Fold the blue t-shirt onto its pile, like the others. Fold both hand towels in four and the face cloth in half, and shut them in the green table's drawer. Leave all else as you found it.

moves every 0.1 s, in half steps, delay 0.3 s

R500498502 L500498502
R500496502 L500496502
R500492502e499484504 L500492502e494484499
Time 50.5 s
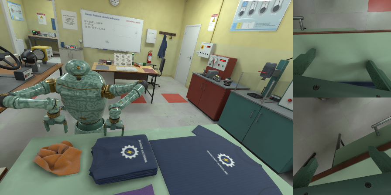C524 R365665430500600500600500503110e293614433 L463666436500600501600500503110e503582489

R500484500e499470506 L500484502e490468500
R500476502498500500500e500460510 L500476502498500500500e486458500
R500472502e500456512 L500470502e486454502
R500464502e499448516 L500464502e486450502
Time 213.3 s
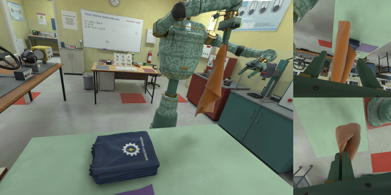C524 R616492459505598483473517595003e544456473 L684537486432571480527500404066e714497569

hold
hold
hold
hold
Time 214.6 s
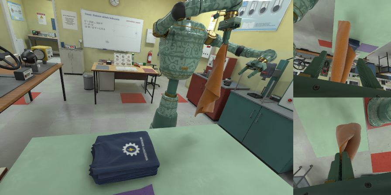C524 R616492459505598483473517595003e544456473 L684537486432571480527500404066e714497569

R495486503 L499514496
R491470505498500500500 L497528491498502502500
R486454508496500499500 L496546487495504503500
R484444511496500499500 L495558483493504503500
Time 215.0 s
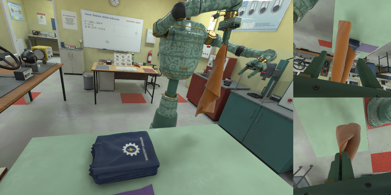C524 R616492459505598483473517595003e544456473 L684537486432571480527500404066e714497569

R482438511496500499500 L495564481493504503500
R480438511496500497500 L495566481493504503500
R480438511496500497500 L495566481493504503500
R482438511496500499500 L495566481494504501500
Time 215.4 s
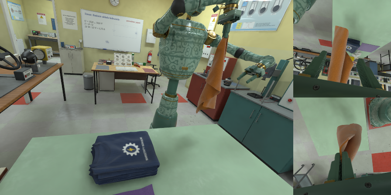C524 R613482461505598481473520594003e542451475 L683548483430569480525497403066e713502566

R482438511496502499500 L495564481494504501500
R484440511496502499500 L495562481495504503500
R486450510496500499500 L496552485495502503500
R489464506 L498538489496502501500
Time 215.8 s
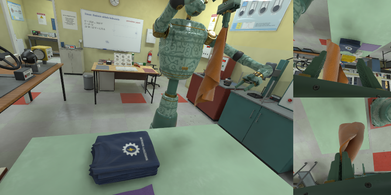C524 R609467463507597477474524594003e538440479 L682563478428566479521493402066e708510558

R493480503498500500500 L499520494
hold
hold
R500500502
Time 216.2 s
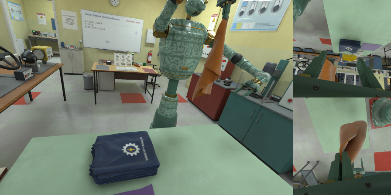C524 R607460464507597476473525593003e537435482 L682572476426564479519491402066e704514554

hold
hold
hold
hold
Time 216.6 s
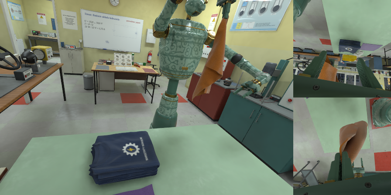C524 R607459464507597475473526593003e537435482 L682572475426564479519491402066e704515553

hold
hold
hold
hold
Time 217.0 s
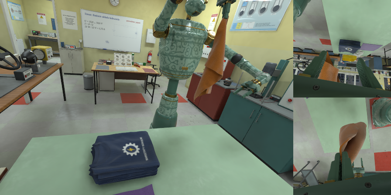C524 R607459464507597475473526593003e537435482 L682572475426564479519491402066e704515553

hold
hold
hold
hold
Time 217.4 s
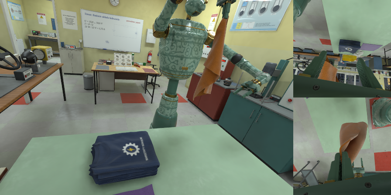C524 R607459464507597475473526593003e537435482 L682572475426564479519491402066e704515553

hold
hold
hold
hold
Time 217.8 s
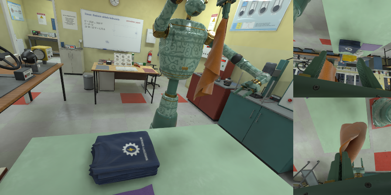C524 R607459464507597475473526593003e537435482 L682572475426564479519491402066e704515553

hold
hold
hold
hold
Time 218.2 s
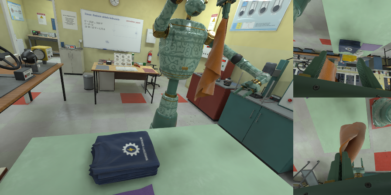C524 R607459464507597475473526593003e537435482 L682572475426564479519491402066e704515553

hold
hold
hold
hold
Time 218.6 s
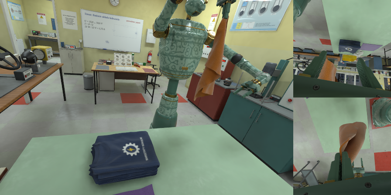C524 R607459464507597475473526593003e537435482 L682572475426564479519491402066e704515553

hold
hold
hold
hold
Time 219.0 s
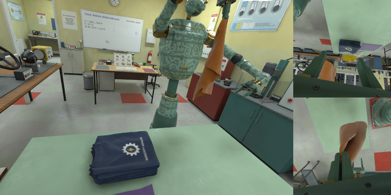C524 R607459464507597475473526593003e537435482 L682572475426564479519491402066e704515553

hold
hold
hold
hold
